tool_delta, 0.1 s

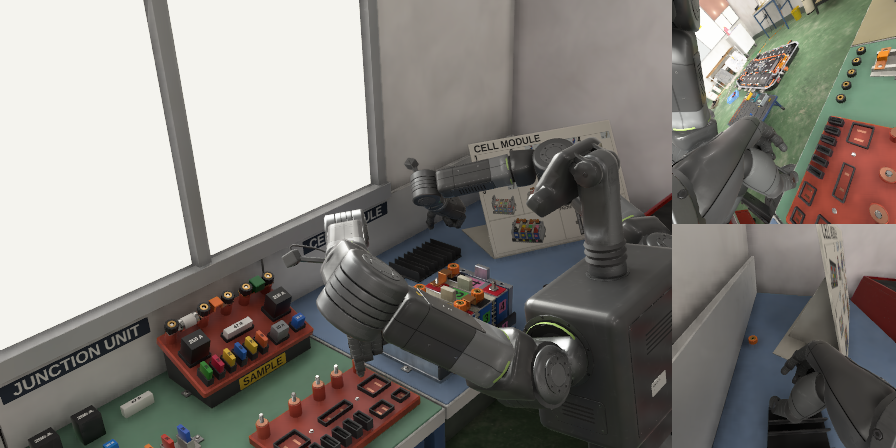R 213 804 1723, -20 87 46, 91 0 40, 22, tips 15 21 124, 15 73 126, 6 43 75, -10 40 66, -21 39 60. L -20 720 1012, 0 100 0, -17 0 99, 20, tips 15 -22 124, 15 -71 126, 7 -43 74, -10 -40 66, -22 -39 59. Base. Camera 1724, -3 41 91, 100 8 0

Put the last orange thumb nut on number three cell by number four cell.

R531532525500507500500t500500500i500500500m500500500r500500500l500500500 L499500500500500500501t500500500i500500500m500500500r500500500l501500499 B500500500
